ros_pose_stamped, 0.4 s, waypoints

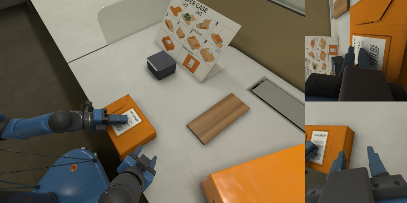R 497 -201 857, 53 41 -74, 34 -90 -26, 49. L 498 -24 828, 85 -28 -45, -42 14 -90, 12. Base. Camera 456 -336 1416, 27 46 -85, 83 -55 -3
right_pose: {position: {x: 0.4966, y: -0.2011, z: 0.8569}, orientation: {x: -0.924, y: -0.124, z: -0.313, w: 0.182}}
right_gripper: {position: 0.0492}
left_pose: {position: {x: 0.4981, y: -0.0235, z: 0.8283}, orientation: {x: -0.497, y: 0.690, z: -0.428, w: 0.308}}
left_gripper: {position: 0.0119}
base: {forward: 0.0000, left: 0.0000, turn_left: 0.000}

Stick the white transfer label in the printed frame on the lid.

right_pose: {position: {x: 0.4973, y: -0.2007, z: 0.8565}, orientation: {x: -0.924, y: -0.121, z: -0.315, w: 0.183}}
left_pose: {position: {x: 0.5199, y: -0.0236, z: 0.8254}, orientation: {x: -0.498, y: 0.691, z: -0.425, w: 0.306}}
left_gripper: {position: 0.0123}
base: {forward: 0.0001, left: 0.0001, turn_left: -0.001}
